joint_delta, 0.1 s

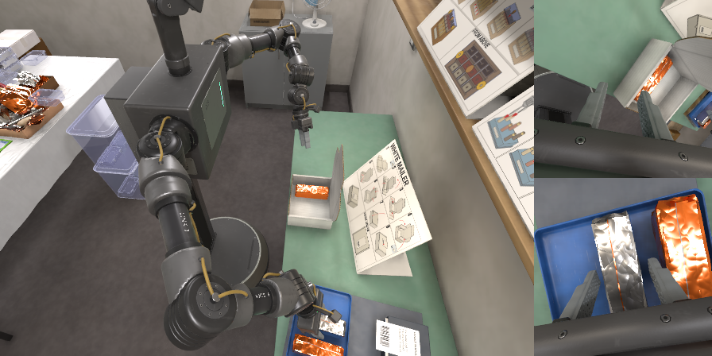R joints 84 64 -122 101 -33 -25 -53, 512 -478 55, 41 -6 -91, -14 -99 0, 62. L joints 85 54 -108 129 -44 -19 -1, 434 206 150, 23 -43 -87, 37 -79 49, 40. Torso joints 810. Base. Camera 399 -720 978, -10 65 -75, 99 12 -2

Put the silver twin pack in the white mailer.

R501500500501498500501497 B500500500
